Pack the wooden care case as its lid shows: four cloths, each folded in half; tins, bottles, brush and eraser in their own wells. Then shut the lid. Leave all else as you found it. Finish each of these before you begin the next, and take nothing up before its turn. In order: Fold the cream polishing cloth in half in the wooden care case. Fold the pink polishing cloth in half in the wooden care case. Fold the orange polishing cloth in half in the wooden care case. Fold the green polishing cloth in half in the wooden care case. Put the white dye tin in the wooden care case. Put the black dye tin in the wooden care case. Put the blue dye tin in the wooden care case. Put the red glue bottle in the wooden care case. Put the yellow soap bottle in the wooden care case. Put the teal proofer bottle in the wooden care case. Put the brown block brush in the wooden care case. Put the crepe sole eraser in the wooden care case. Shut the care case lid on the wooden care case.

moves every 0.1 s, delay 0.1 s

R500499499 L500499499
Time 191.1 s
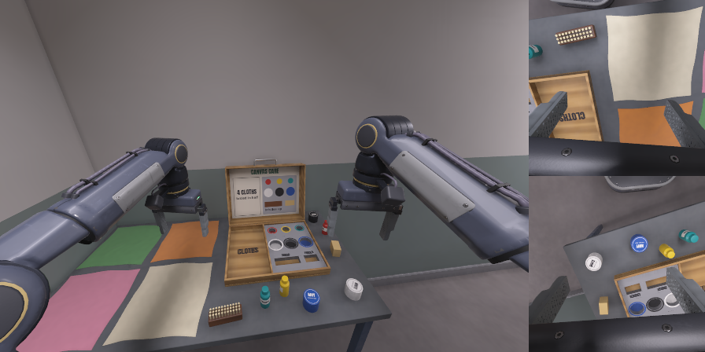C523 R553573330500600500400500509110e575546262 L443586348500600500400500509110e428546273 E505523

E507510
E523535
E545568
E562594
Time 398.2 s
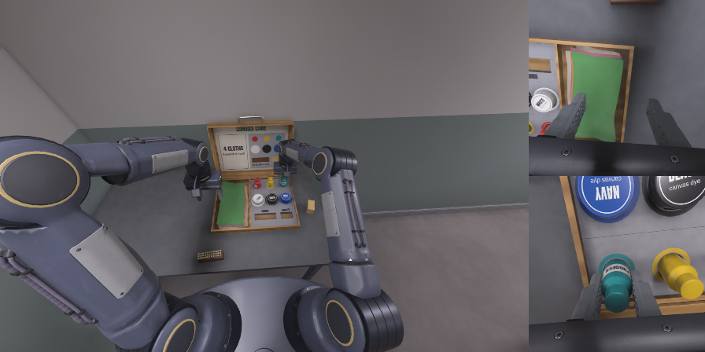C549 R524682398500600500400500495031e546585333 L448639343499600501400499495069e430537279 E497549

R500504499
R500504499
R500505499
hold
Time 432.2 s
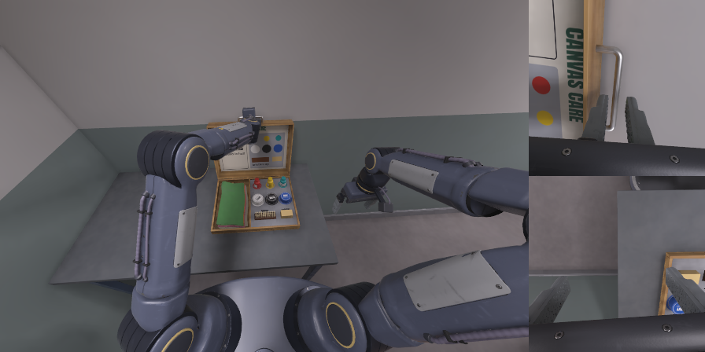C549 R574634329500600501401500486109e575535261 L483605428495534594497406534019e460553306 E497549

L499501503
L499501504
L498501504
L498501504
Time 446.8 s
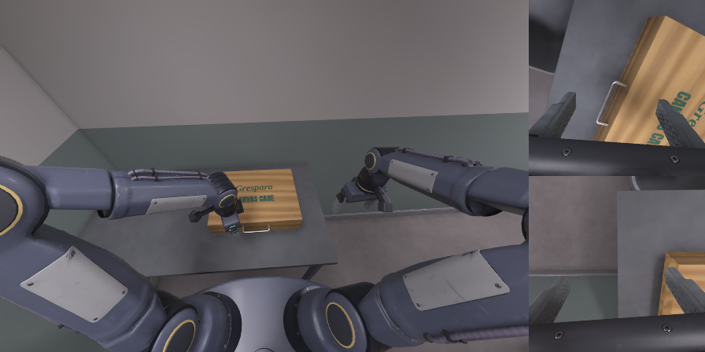C549 R574634329500600501401500486109e576535262 L469643321499599512461488592094e426535270 E497549

L460486500495483499500
L459487500495483499505
L459489500496483499500
L463493501497485500503
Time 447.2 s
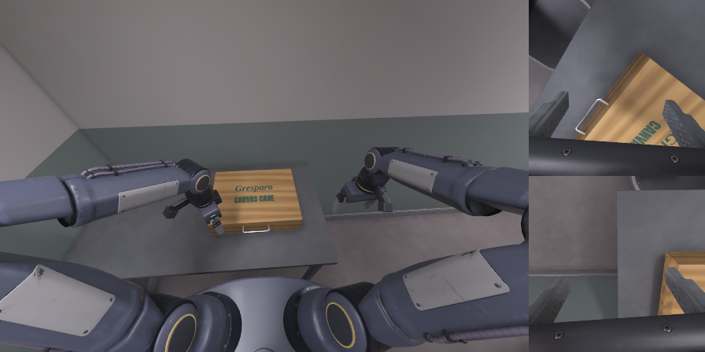C549 R574634329500600501401500486109e576535262 L453636321500600504440497580107e421535261 E497549

L470495501498488500500
L477497500498491500500
L487498500499494501500
hold
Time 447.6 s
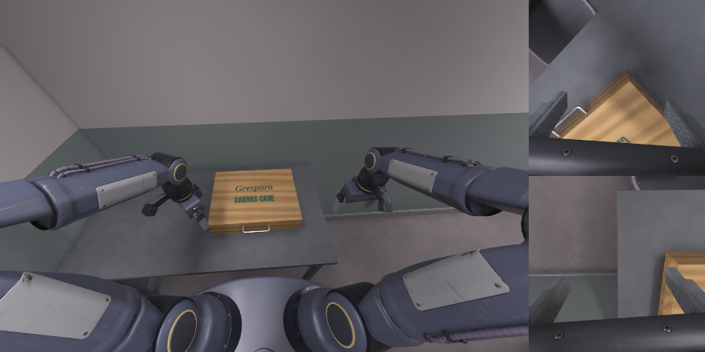C549 R574634329500600501401500486109e576535262 L440634322500600500427500568110e420535258 E497549

hold
hold
hold
hold
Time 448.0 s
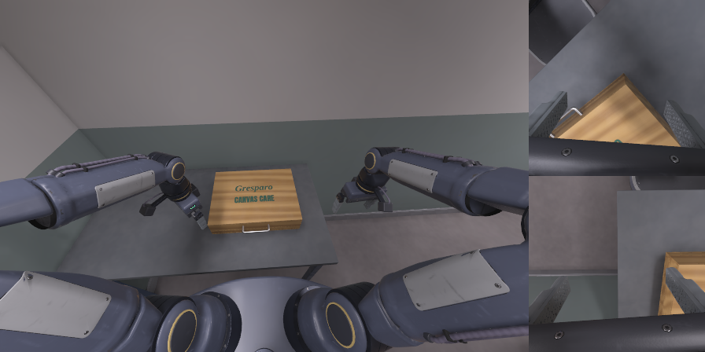C549 R574634329500600501401500486109e576535262 L439634322499600500425500566110e419535258 E497549

hold
L501500499
hold
hold
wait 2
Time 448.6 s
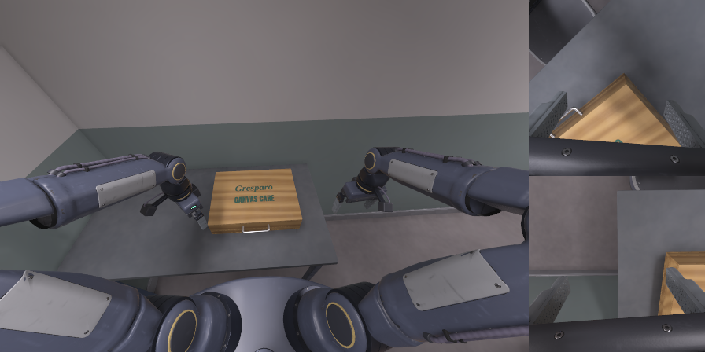C549 R574634329500600501401500486109e576535262 L439634322499600500425500567110e420535258 E497549

hold
hold
hold
hold
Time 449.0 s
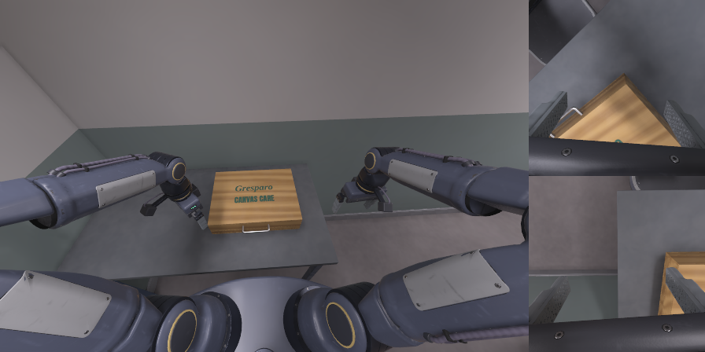C549 R574634329500600501401500486109e576535262 L439634322499600500425500567110e420535258 E497549

hold
hold
hold
hold
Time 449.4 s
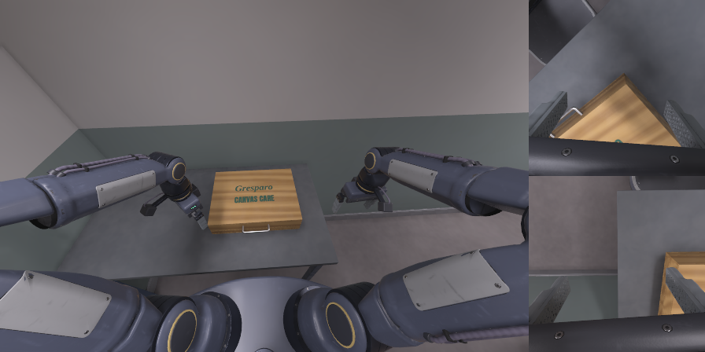C549 R574634329500600501401500486109e576535262 L439634322499600500425500567110e420535258 E497549

done
